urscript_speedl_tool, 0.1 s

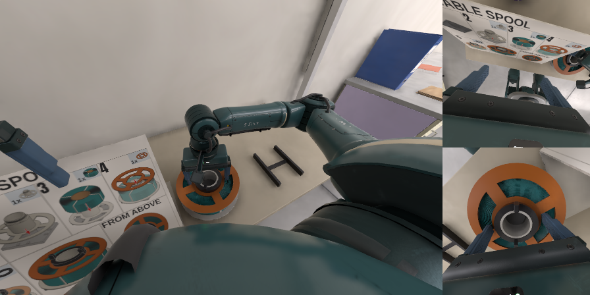R -41 396 250, 0 100 -1, -99 0 -13, 103. L -275 172 82, 0 100 0, 89 0 46, 110. Base. Camera 485, 0 72 69, 100 0 0

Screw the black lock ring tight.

speedl(in_tool([-0.001, -0.003, -0.004, -0.02, 0.00, -1.94]), a=5) # right
rq_move(15) # right
speedl(in_tool([0.000, 0.000, 0.000, 0.00, 0.00, 0.00]), a=5) # left
rq_move(0) # left
set_base([0.000, 0.000, 0.00])
